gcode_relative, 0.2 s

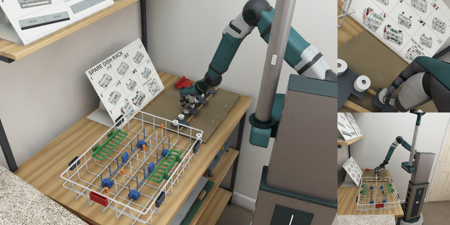R 241 527 53, 2 5 -100, 35 94 5, 0, tips 15 36 124, 16 56 125, 6 43 74. Base. Camera -1062 164 998, 77 27 -58, 33 -94 0

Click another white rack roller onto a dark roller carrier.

G91 G1 X0.1 Y-0.1 Z-4.7
